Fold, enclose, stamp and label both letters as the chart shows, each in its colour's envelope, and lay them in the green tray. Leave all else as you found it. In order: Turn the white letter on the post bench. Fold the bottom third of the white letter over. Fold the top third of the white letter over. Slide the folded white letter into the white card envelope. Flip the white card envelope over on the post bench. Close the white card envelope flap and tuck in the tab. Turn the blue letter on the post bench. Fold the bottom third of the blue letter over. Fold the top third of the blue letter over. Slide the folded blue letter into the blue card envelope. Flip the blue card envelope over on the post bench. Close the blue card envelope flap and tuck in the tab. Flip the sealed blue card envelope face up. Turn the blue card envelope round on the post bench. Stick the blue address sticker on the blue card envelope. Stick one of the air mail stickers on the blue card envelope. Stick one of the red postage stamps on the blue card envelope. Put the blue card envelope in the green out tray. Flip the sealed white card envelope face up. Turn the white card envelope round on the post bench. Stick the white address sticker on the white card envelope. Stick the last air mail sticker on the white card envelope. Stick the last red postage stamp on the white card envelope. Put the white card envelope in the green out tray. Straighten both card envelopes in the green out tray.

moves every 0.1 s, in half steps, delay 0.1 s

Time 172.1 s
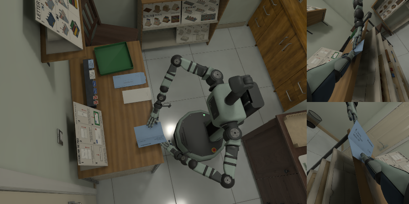C568 R536950399489596475462473411025t546587563i523621581m504629585r485621582e571868486 L563938342482597516571524434025t546413562i523380581m504371586r485378582e646877282

Rm500490510 L464476525
Ri499499501 L470480528
Rr501498502 L483490518
hold
hold
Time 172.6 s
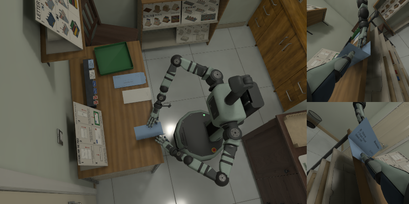C568 R536950399489596475462473411025t546587563i522621581m504629585r485621582e571868486 L556934347482597516571524434025t546413562i523380581m504371586r485378582e637875284

Ri500499502
hold
Rr500499501 L497498506
Ri500497503 L489496519e481508507
Ri499496504 L479496531
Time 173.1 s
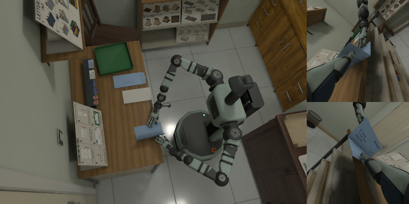C568 R536950399489596475462473412025t546587563i522621582m504629585r485621582e571869486 L555934349482597516571524434025t546413562i523380581m504371586r485378582e636876285

Ri500497503m500490510 L474500537
Ri500499500 L475506535
L477512531
L480516527
Ri500500501 L482518526
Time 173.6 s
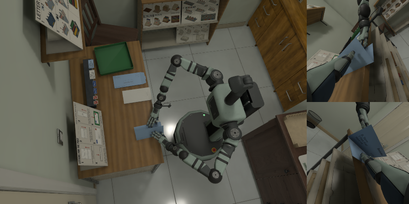C568 R536950399489596475462473412025t546587563i523620581m504629585r485621582e571869486 L549935356482597516571524434025t546413562i523380581m504371586r485378582e628877288

Ri500501500 L487520522
R503510505i500499501 L489518517
R503506505i499500500m499490510 L493514509
R504494503 L495512505
R506486503i500499501 L499508506
